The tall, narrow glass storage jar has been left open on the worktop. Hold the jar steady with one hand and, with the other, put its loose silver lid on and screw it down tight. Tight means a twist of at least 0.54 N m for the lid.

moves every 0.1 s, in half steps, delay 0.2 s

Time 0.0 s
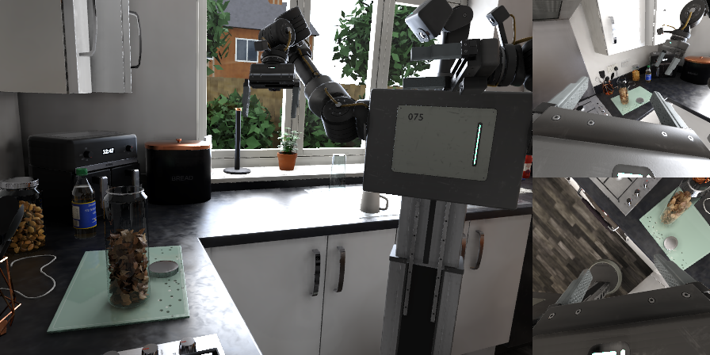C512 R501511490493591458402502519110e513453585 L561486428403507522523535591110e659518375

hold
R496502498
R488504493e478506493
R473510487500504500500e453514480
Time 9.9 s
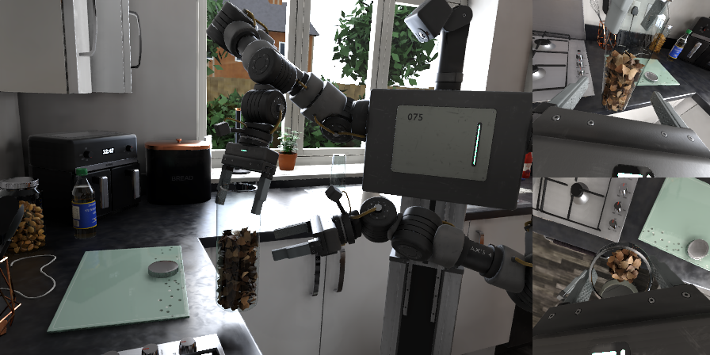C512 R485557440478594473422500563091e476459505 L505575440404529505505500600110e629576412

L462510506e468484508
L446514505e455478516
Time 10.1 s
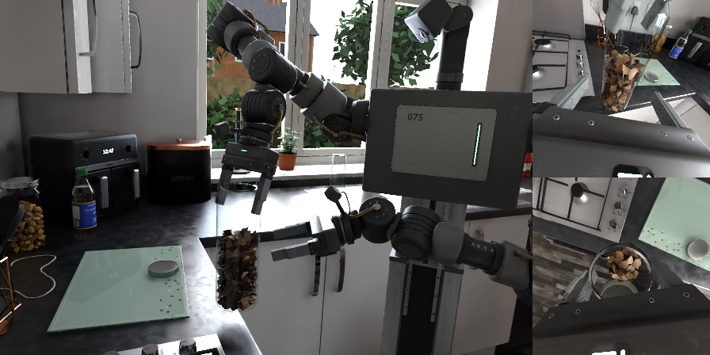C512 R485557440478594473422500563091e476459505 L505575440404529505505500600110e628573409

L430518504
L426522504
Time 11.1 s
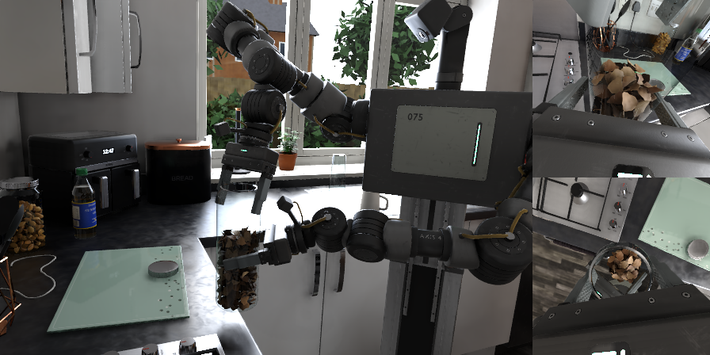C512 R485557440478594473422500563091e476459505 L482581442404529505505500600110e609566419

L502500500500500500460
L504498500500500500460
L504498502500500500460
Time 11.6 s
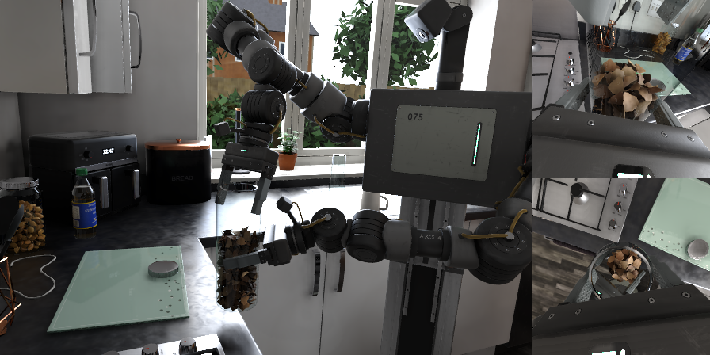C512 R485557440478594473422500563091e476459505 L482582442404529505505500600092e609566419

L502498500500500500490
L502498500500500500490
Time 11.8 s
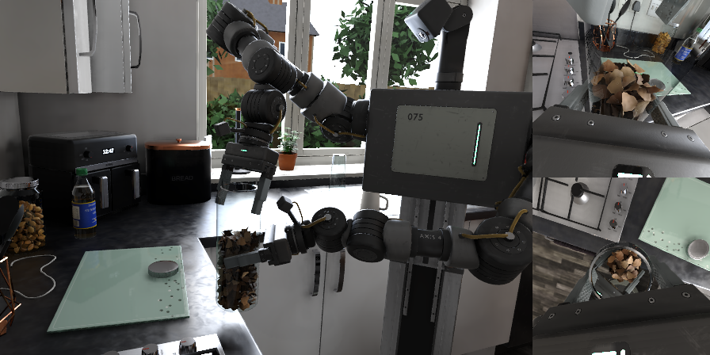C512 R485557440478594472422500563091e476459505 L482582442405529505505500600090e609566419

hold
hold
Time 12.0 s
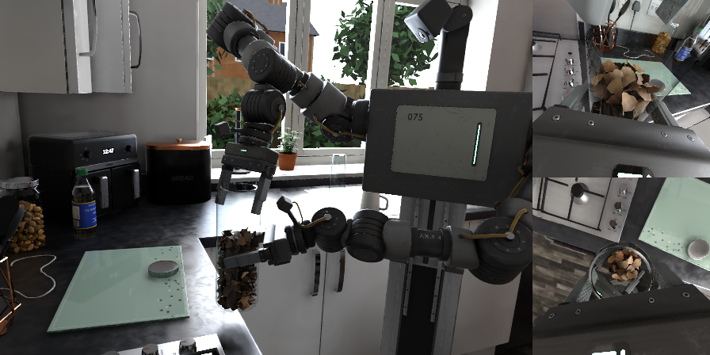C512 R485557440478594472422500563091e476459505 L482582442405529505505500600090e609566419

hold
hold
R502498500500500500520
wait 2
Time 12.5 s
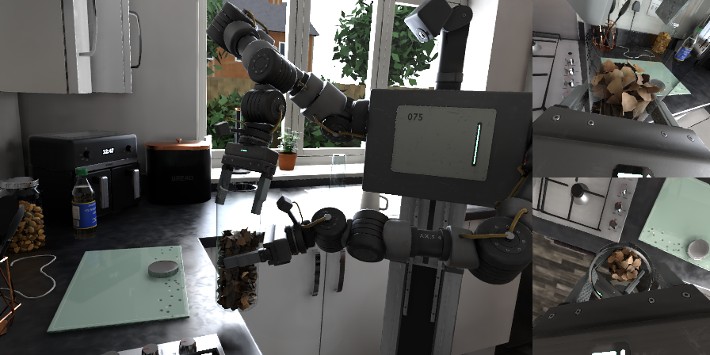C512 R485557440478593472422500563091e476459505 L482582442405529505505500600090e609566419

hold
hold
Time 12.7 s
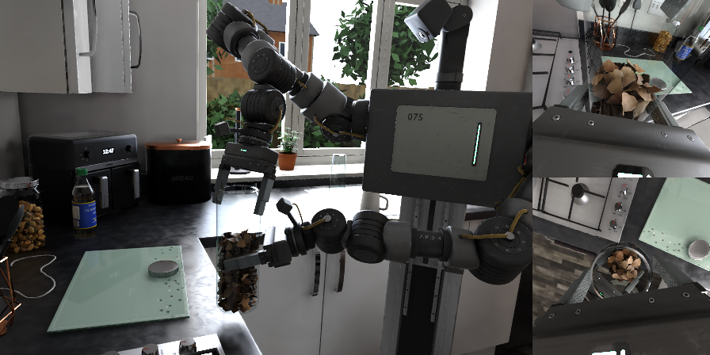C512 R485556440478593472422500563110e476459505 L482583441405530505505500600090e609566419

hold
R504498502
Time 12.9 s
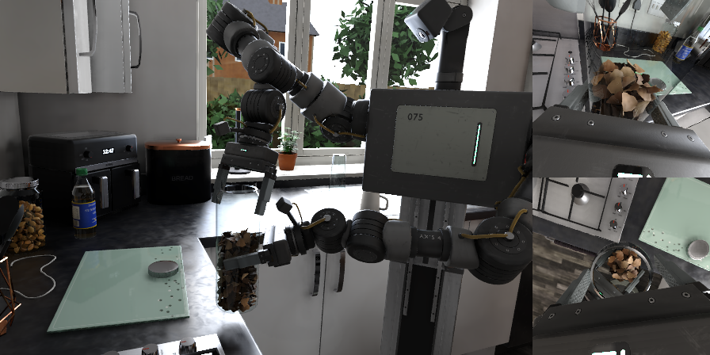C512 R485556440478593472422500563110e476459505 L482582441405530505505500600090e609566419

R504488504
R506474506
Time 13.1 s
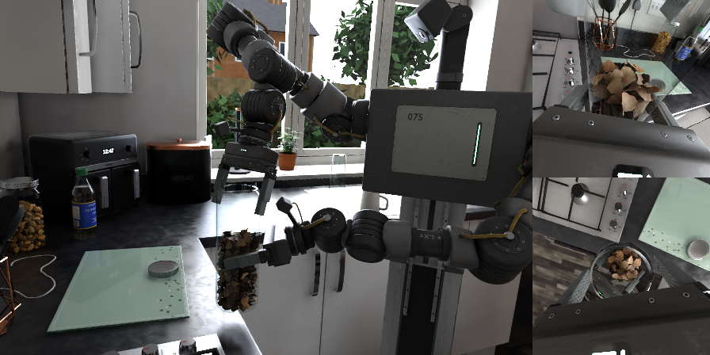C512 R485556440478594472422500563110e476459505 L482582442405530505505500600090e609566419

R510454508
R511436515
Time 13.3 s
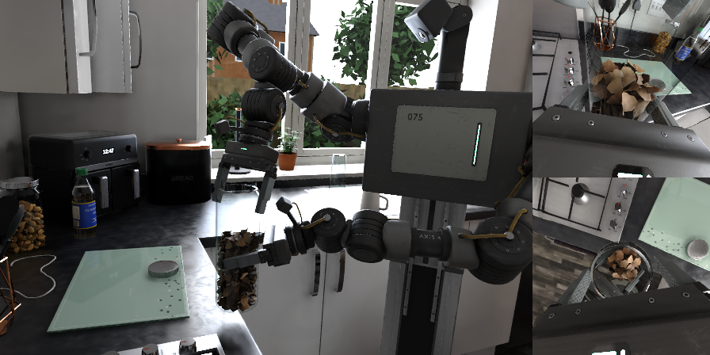C512 R485555440478594472422500563110e476458506 L482582441405530505505500600090e609566419

R509424518500498500500
R501424526502496500500
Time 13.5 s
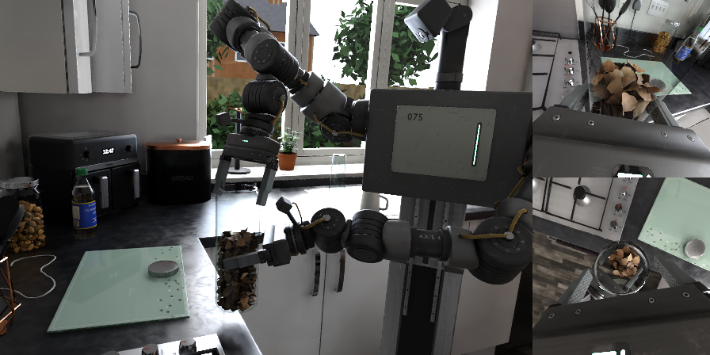C512 R486550441478594472422500563110e478456508 L481582441405530505505500600090e609566419

R478444537504492500500
R456468548508486500500
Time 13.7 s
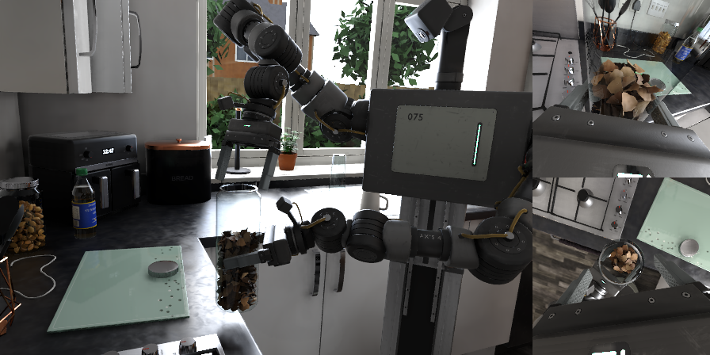C512 R487542443478593472422500562110e480453513 L482582441405530505505500600090e609566419

R433488559512478503500
R423502566514470503500
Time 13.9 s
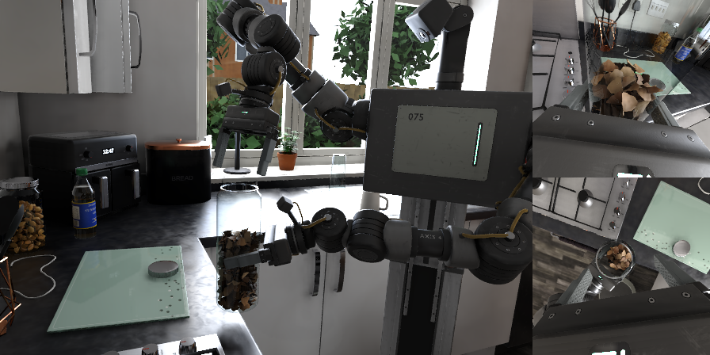C512 R484537447479594473420499560110e480451520 L482582442405530505505500600090e609566419

R420516568516466501500
R425530566516464501500
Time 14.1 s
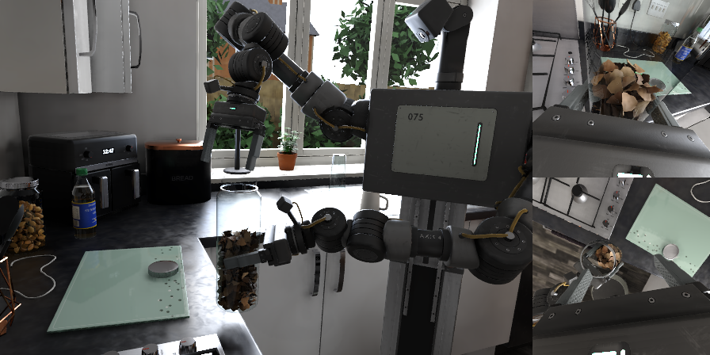C512 R476536453481595475415496552110e478454527 L482582442405530505505500600090e609566419

R429546561516464501500
R437562555516464501500e481540529
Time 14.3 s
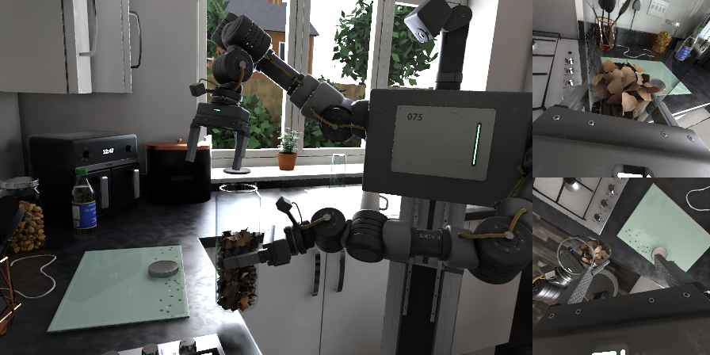C512 R468538460484596478409494541110e475459534 L481582442405530505505500600090e609566419

R443578549516464501500e481538517
R450584546514464501500
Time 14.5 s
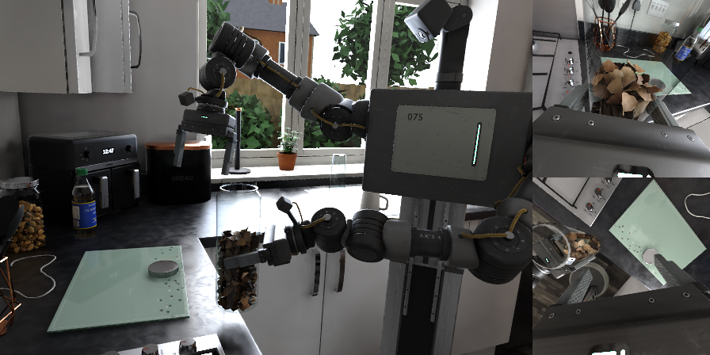C512 R461544466487597482404492528110e472464539 L482582442405530505505500600090e609566419

R454588544514464501500
R456588542512462499500
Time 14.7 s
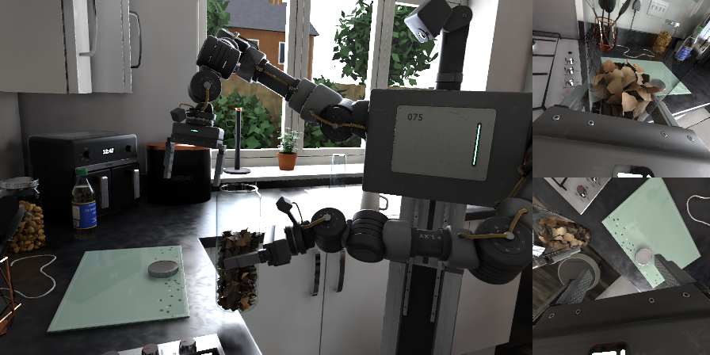C512 R455552471489598485402491515110e470468541 L482582442405530505505500600090e609566419

R456588542512462497500
R456588540512464497500
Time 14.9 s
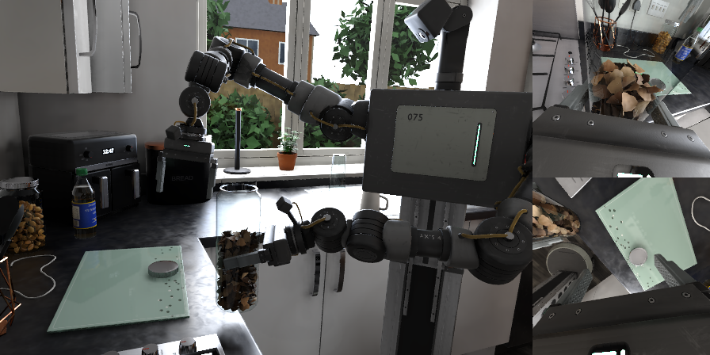C512 R450561475491599489400491502110e468473541 L482582442405530505505500600090e609566419

R456588540510464497500
R458588540510464497500
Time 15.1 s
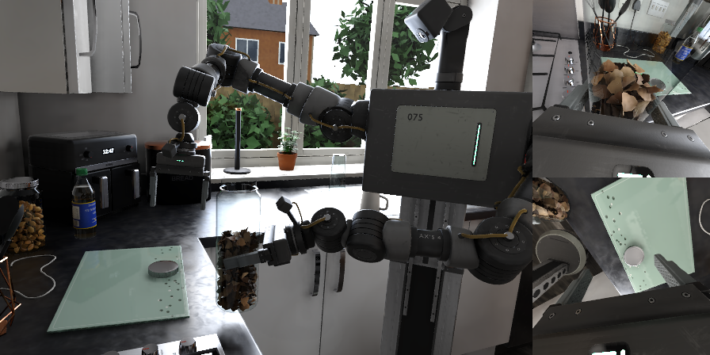C512 R446571480494600492401494488110e466478541 L482582442405530505505500600090e609566419

R460588538508466496500 L504496500
R464588534508470496500
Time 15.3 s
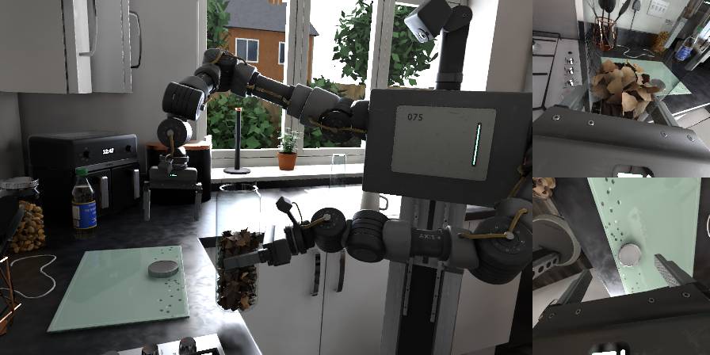C512 R441580484497600495403496476110e464482539 L482582442405530505505500600090e609566419

R475580525504480498500
R487564513502490500500
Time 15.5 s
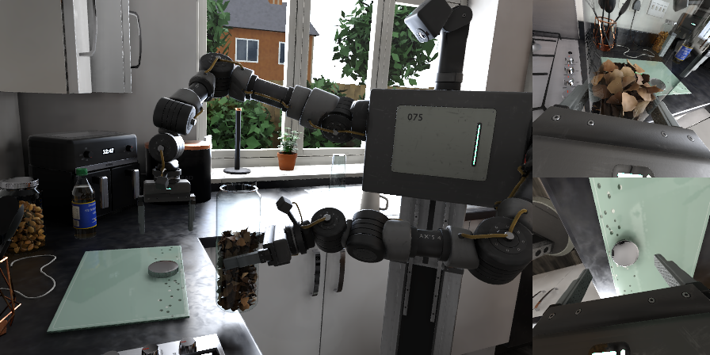C512 R437589488499600498407499464110e462486536 L482582442405530505505500600090e609566419

R498542506500496500500
R502524502
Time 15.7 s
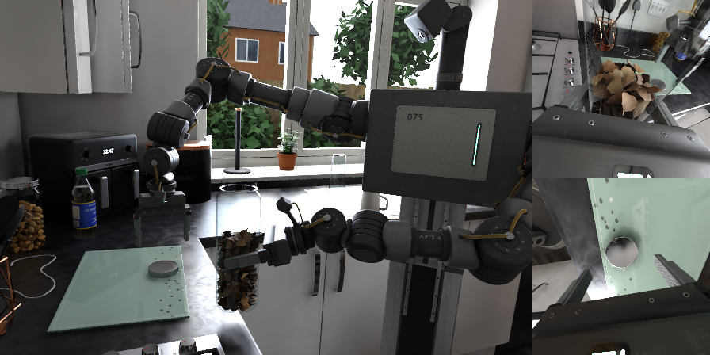C512 R434598490500600500409500459110e461489533 L482582442405530505505500600090e609566419

hold
hold
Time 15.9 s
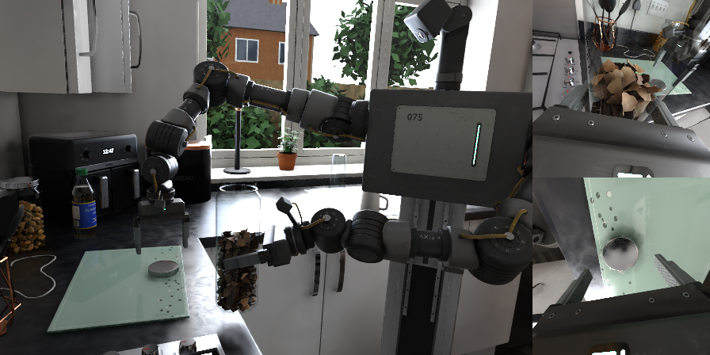C512 R434602490501600500409501458110e460492531 L482582441405530505505500600090e609566419

R502498500
hold
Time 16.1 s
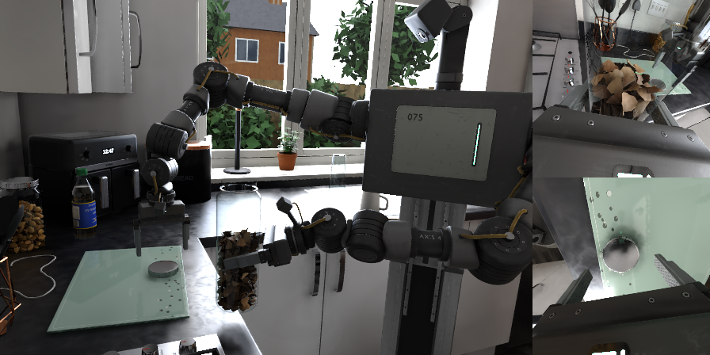C512 R434603490500600500409500457110e460493531 L482582442405530505505500600090e609566419

hold
R502502500
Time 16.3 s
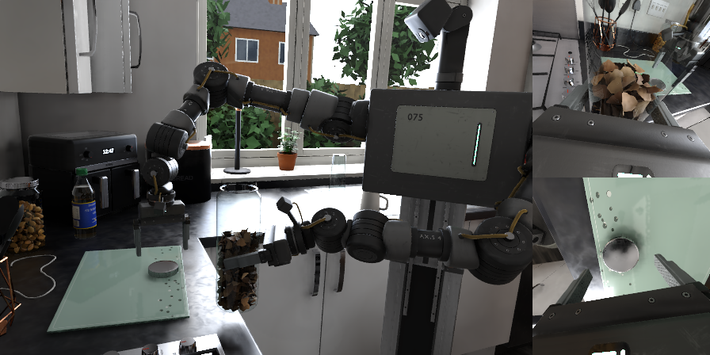C512 R434603490500600500409500458110e460493531 L482582442405530505505500600090e609566419

R502510500
R504526500
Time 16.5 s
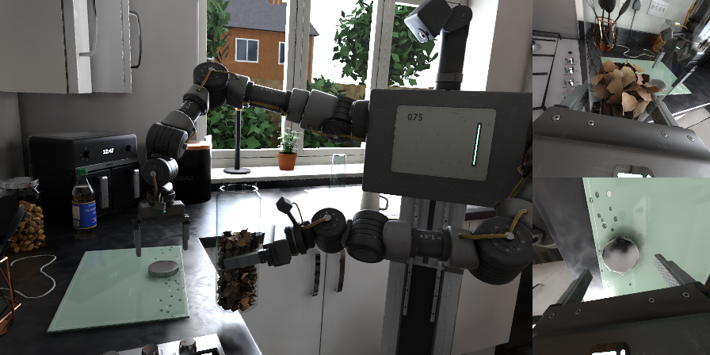C512 R434603490500600500409500458110e460493531 L482582442405530505505500600090e609566419

R504542500
R504548500
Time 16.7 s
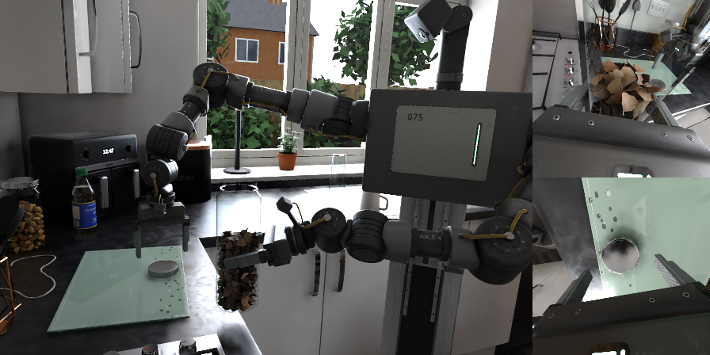C512 R434604490500600500409500458110e460493530 L482582442405530505505500600090e609566419

R502544500
R502534500
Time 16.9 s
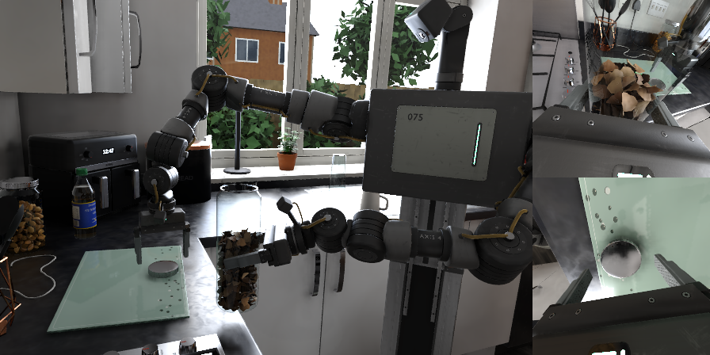C512 R434609490500600500409500458110e459495529 L482582442405530505505500600090e609566419

R504522500
R504510502
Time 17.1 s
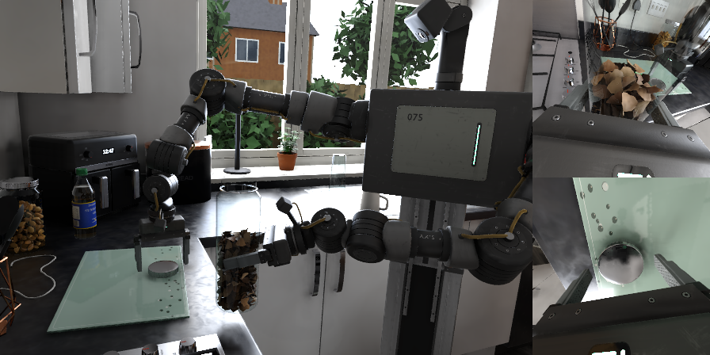C512 R434614490500600500409500458110e458498526 L482582441405530505505500600090e609566419

hold
hold
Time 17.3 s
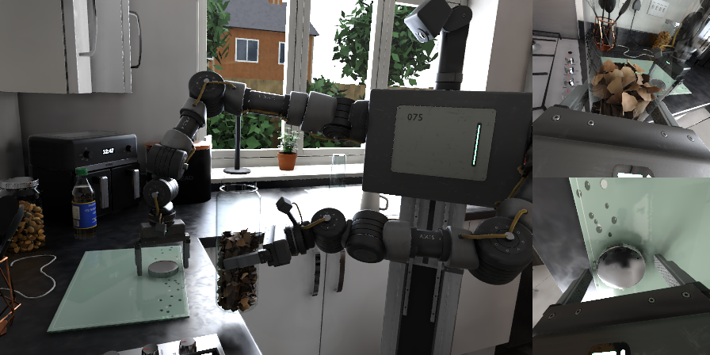C512 R434616490500600500409500458110e458499525 L482582442405530505505500600090e609566419

R502500500500500500460
R502500500500500500460
R502498500500500500460
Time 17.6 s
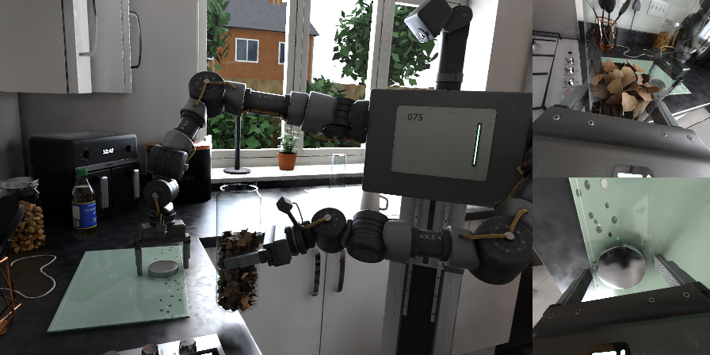C512 R434616490500600500409500458110e458499525 L482582442405530505505500600090e609566419

R502498502500500500460
R504498502500500500460
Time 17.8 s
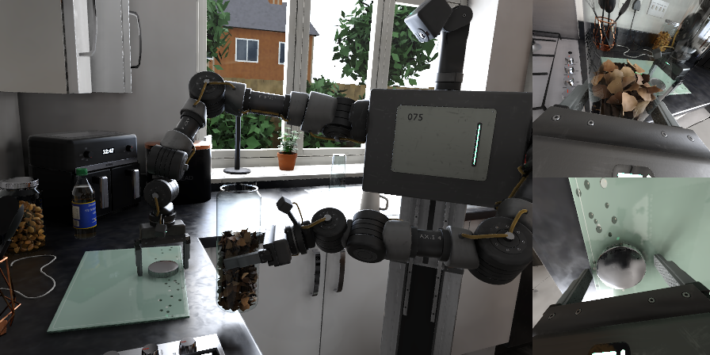C512 R434616490500600500409500458103e458500525 L482582442405530505505500600090e609566419

R504498502500500500490
R502498500500500500490
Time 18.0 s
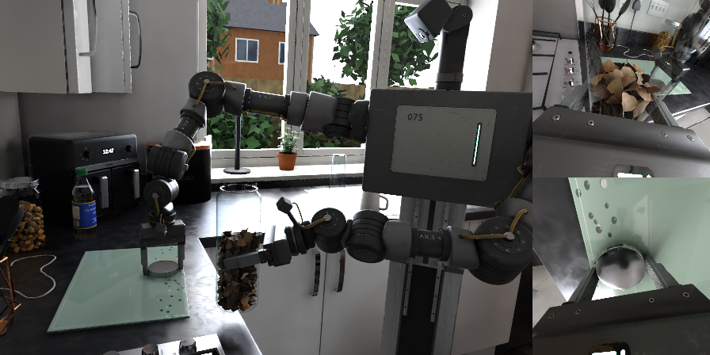C512 R434616490500600500409500458078e458499525 L482582442405530505505500600090e609566419

R502498500500500500490
hold
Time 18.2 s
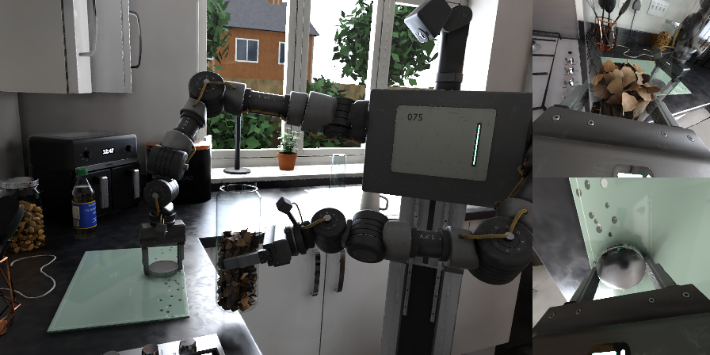C512 R434616490500600500409500458077e458499525 L482582442405530505505500600090e609566419

hold
hold
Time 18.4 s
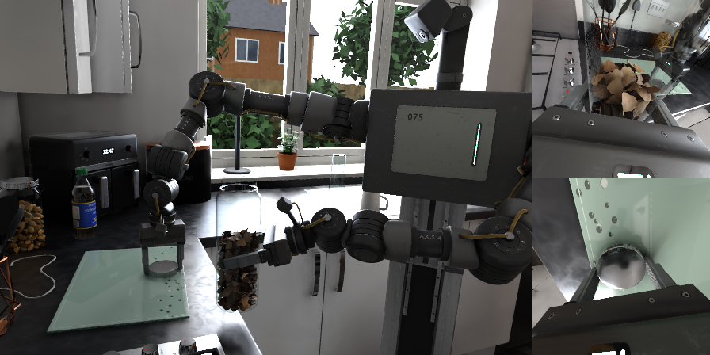C512 R434616490500600500409500458077e458499525 L482582442405530505505500600090e609566419

hold
R502490502
R500478504
R498458506e503486524
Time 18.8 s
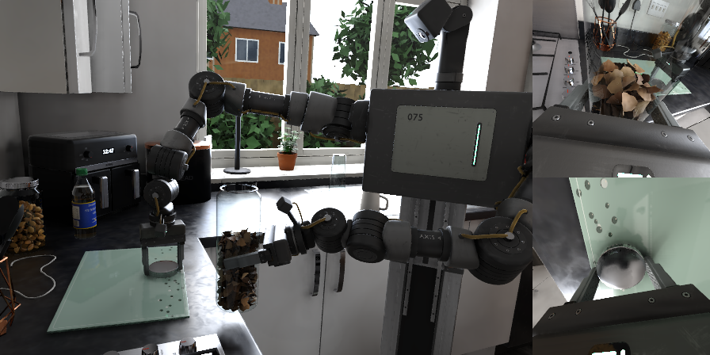C512 R434616490500600500409500458077e458499525 L482582442405530505505500600090e609566419

R496436506500498500500
R502414500500492500500
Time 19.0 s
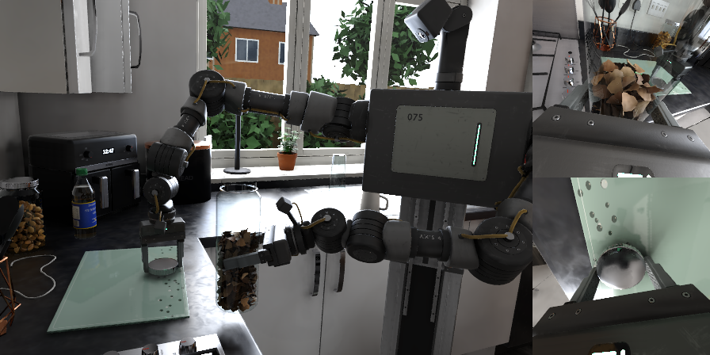C512 R434614490500600500409500458077e458498526 L482582441405530505505500600090e609566419

R508398496500484500500
R521390485502474500500
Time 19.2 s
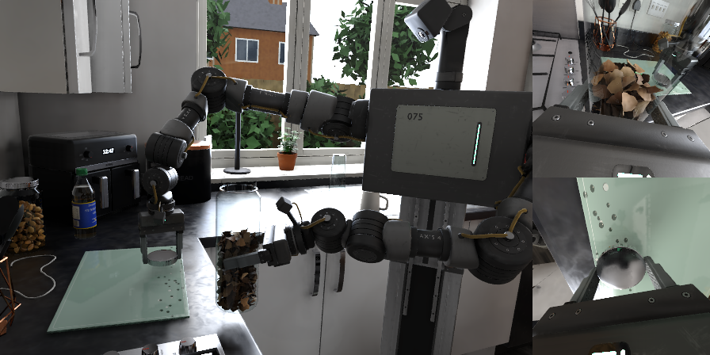C512 R433607491500600500410500457077e459496530 L482582441405530505505500600090e609566419

R531390476502466500500
R540392466502462500500
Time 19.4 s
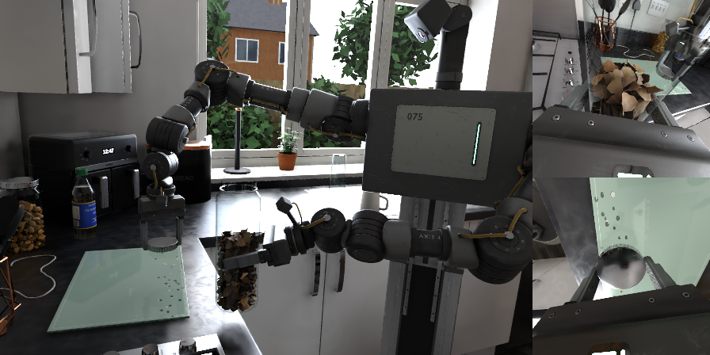C512 R434596490500600499413500451077e460491533 L482582442405530505505500600090e609566419

R544396464500462500500
R544398462500462500500
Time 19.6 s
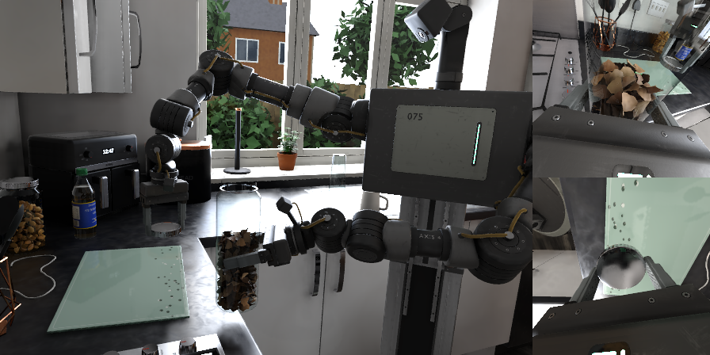C512 R437585487500600500420500440077e462484534 L482582442405530505505500600090e609566419

R544400462500462500500
R546400460500462500500e533436482
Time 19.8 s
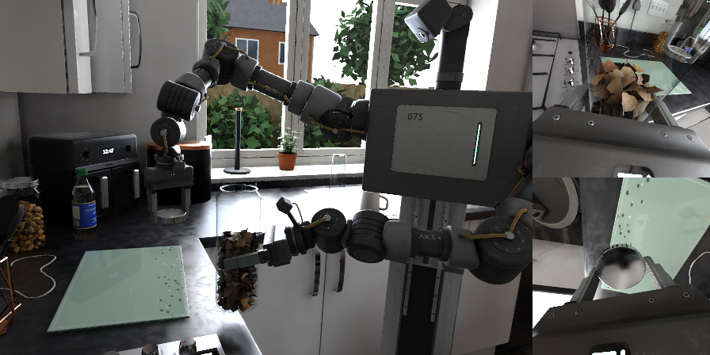C512 R441575483500600500429500430077e465476533 L482582441405530505505500600090e609566419

R548400458500462498500e535438482
R550406454500462498500
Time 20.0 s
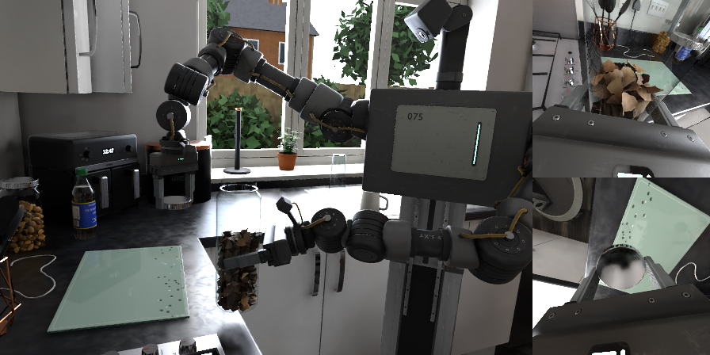C512 R446565479500600500439500421077e468469532 L482582442405530505505500600090e609566419

R557410451500460500500
R565422445500462500500
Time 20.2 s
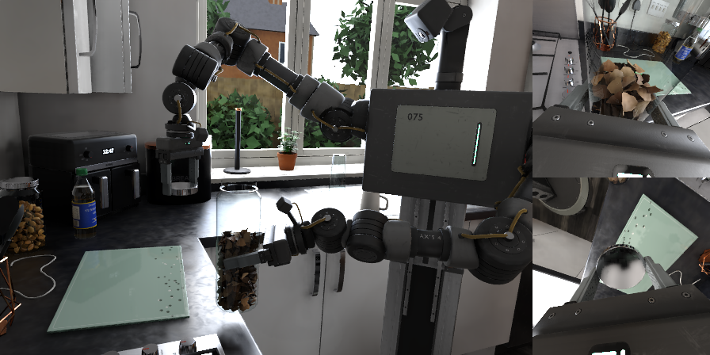C512 R450555475500600500450500413077e472463530 L482582442405530505505500600090e609566419

R571430437500462500500
R575446432500462500500
